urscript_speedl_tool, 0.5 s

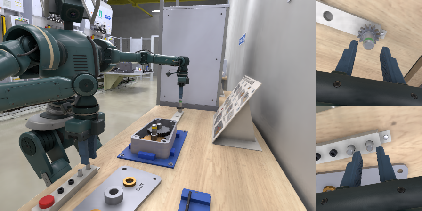R -188 277 489, 0 100 0, 29 0 96, 24. L 147 218 1154, 0 100 0, 15 0 99, 38. Base. Camera 338, 1 24 97, 100 -3 0

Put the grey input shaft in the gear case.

speedl(in_tool([0.000, 0.000, 0.000, 0.00, 0.00, 0.00]), a=5) # right
rq_move(199) # right
speedl(in_tool([-0.003, -0.002, 0.058, 0.00, 0.00, 0.00]), a=5) # left
rq_move(167) # left
set_base([0.000, 0.000, 0.000])
